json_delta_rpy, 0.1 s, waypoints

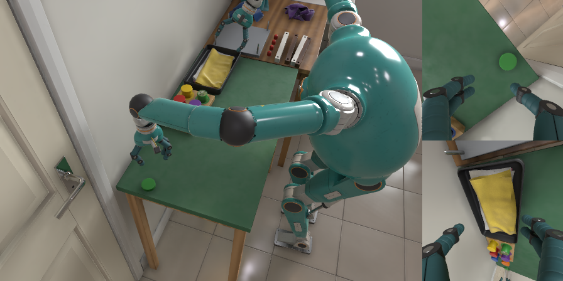R 533 -271 137, 40 32 -86, -92 14 -38, 100, tips 0 -59 146, 12 58 147, -12 57 147. L 584 406 96, -2 0 -100, 71 70 -1, 61, tips 0 39 145, 12 -39 147, -12 -39 147. Base. Camera 181 1010 1009, 21 -62 -76, -94 -33 1

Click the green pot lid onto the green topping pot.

{"right": {"position": {"x": 0.4, "y": 0.0, "z": -0.4}, "rotation": {"roll": -0.1, "pitch": -0.1, "yaw": 0.0}, "thumb": {"thumb_x": 0.0, "thumb_y": 0.2, "thumb_z": -0.1}, "index": {"index_x": 0.0, "index_y": -0.5, "index_z": -0.2}, "middle": {"middle_x": 0.0, "middle_y": 0.4, "middle_z": -0.1}}, "left": {"position": {"x": 1.9, "y": 29.7, "z": -17.5}, "rotation": {"roll": 0.2, "pitch": 0.2, "yaw": 0.0}, "grip": 0.50, "thumb": {"thumb_x": 0.0, "thumb_y": -0.1, "thumb_z": 0.0}, "index": {"index_x": 0.0, "index_y": -0.4, "index_z": 0.0}, "middle": {"middle_x": 0.0, "middle_y": 0.5, "middle_z": 0.0}}, "base": {"forward": -0.1, "left": 0.0, "turn_left": 0.0}}
